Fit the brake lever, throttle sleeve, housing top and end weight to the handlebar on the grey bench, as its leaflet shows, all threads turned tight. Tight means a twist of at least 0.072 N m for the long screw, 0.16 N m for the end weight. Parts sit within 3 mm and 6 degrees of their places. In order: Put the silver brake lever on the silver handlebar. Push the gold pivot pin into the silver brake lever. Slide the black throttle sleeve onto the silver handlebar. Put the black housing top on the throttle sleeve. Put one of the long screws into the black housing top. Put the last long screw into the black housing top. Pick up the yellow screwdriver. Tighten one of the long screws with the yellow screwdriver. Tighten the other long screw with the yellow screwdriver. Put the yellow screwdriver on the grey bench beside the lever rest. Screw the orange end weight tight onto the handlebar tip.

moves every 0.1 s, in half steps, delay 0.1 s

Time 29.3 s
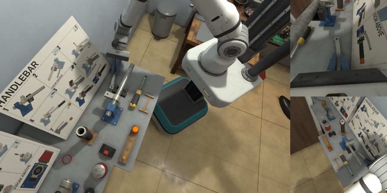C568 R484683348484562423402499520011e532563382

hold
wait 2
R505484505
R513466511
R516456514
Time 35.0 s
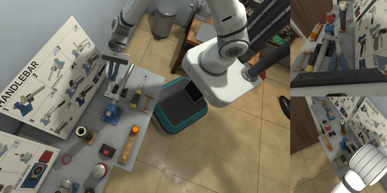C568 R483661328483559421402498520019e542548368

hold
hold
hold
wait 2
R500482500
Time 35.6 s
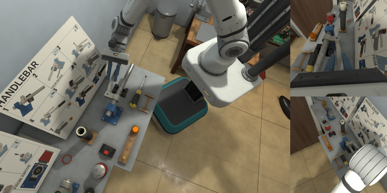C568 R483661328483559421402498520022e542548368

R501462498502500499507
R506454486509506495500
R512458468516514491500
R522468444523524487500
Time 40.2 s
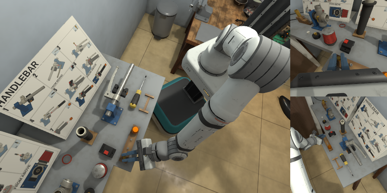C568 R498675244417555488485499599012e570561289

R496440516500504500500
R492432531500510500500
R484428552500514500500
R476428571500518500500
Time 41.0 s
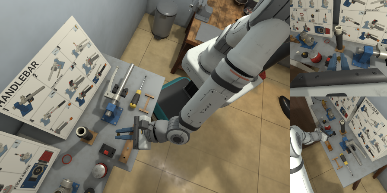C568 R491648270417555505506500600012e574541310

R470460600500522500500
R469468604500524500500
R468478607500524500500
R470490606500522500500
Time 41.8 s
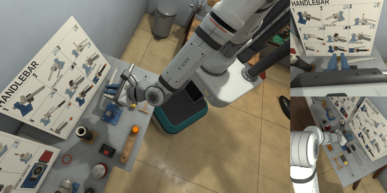C568 R478645311423556530535500594012e567537325

R500524506501502502500
hold
hold
hold
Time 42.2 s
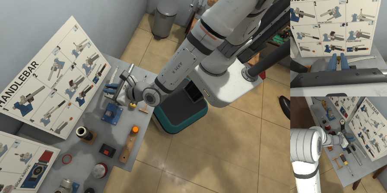C568 R478648311423555530536500593012e565538324

hold
R500480500
R501460498
R504452486500498500500
R508460469499494498500
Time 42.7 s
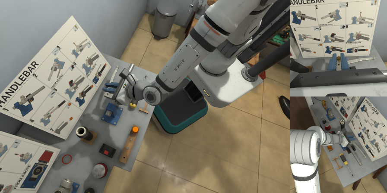C568 R479642310422555530536500593012e569535326

R516484439499486498500
R526506414500482500500
R530524400500478500500
R527532397499478498500
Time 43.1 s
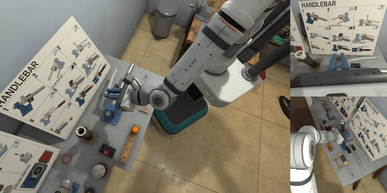C568 R483641296420556522526499596012e572536321

R528536401499478498500
R528538401499478498500
R529542403499478498500
R527546405499480498500
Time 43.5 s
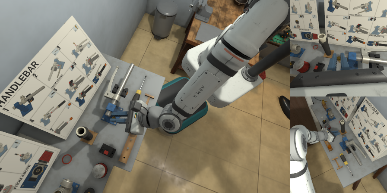C568 R489649275418557509510499599012e572542310

R527548405499480498500
R528550407499478498500
R527554413499478498500
R524554423498482499500
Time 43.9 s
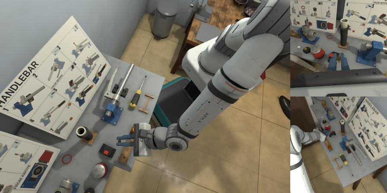C568 R495659254419558497495499600012e572550299

R518548445498486499500
R512540468500490500500
R504522486
hold
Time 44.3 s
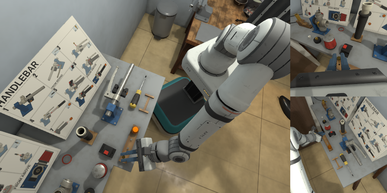C568 R498669244419558489486499599012e572557292

hold
hold
hold
hold
R501504502500498500500
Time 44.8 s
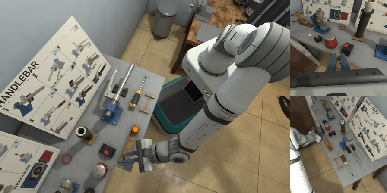C568 R498669244419558489486499599012e572557292

R503508503
R503512503
R503510503500498500500
R501508502
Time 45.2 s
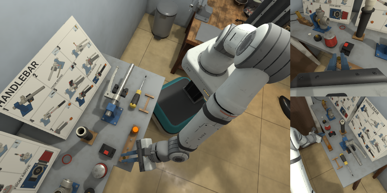C568 R498671244419558489485499599012e571558292

R501506502
R500506500
R500506500
R500506500
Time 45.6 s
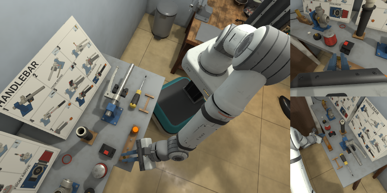C568 R498673244419558488485499599012e571559291

R502506499502500499500
R502506499
hold
hold
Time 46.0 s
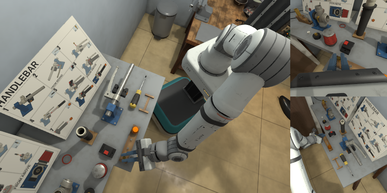C568 R498674244419558489485498599012e570560291

R501500502
hold
hold
R500500500500500500510
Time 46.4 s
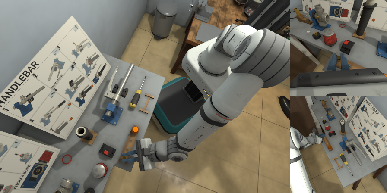C568 R498674244419558488484498599012e570560291

hold
hold
hold
hold
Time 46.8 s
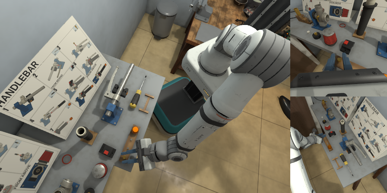C568 R498674244419558488484498599022e570560291

hold
R511482503
R520466505
R521454515505494495500
R514452527509486487500
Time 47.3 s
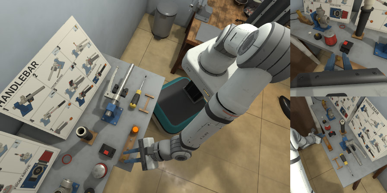C568 R502668246421559488483497598022e573554294

R502450551513478480500
R493452573518472476500
R488458582518468474500
R485462585513466473500
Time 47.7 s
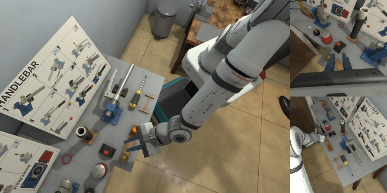C568 R500657262437575480459490591022e574540312

R483466586510464476500
R481470586505462482500
R480476585502464485500
R480480583500464485500
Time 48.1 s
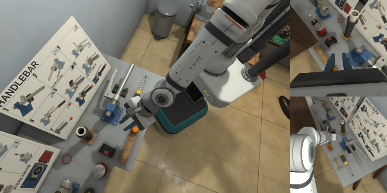C568 R496651280454583468435494576022e573532331

R478484585495464489500
R476486590490462494500
R474488591487462499500
R474490591484462502500
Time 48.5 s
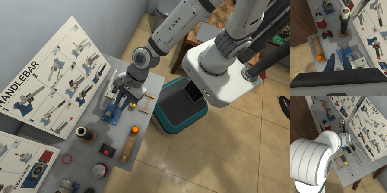C568 R492648297467582453419500558022e569530345

R472496591479462506500
R470502592476462509500
R471510587475466513500
R474516578473470516500
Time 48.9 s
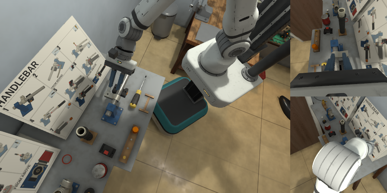C568 R486648317477570433406502534022e558535358

R481524559477476513500
R488528537482484509500
R494520516491492505500
hold
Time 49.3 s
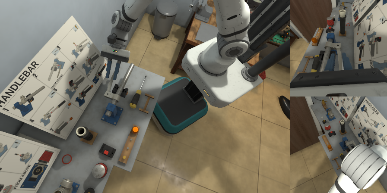C568 R482653326482559421402498521022e547543366

hold
hold
R500516500500498500500
R501528502
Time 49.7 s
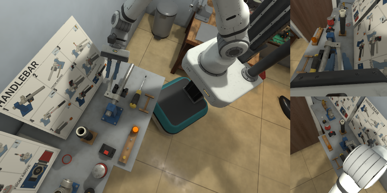C568 R483656326483559421402498520022e546544366

R501532504498498501500
R501526504
R501520502
R500514500
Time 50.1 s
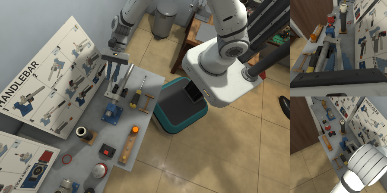C568 R483661327483558420402498520022e542548367

R500508500
hold
hold
R500498500500500500479
hold
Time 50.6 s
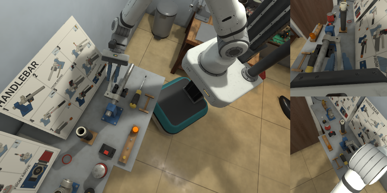C568 R483661327483558421402498520021e541549367

hold
hold
hold
hold
R502500506
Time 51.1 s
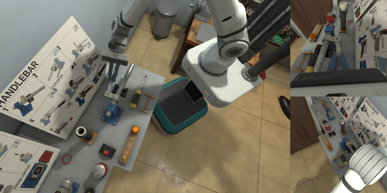C568 R483661327483558421402498520011e541548367

R501500510500502500500
hold
R501498504
hold
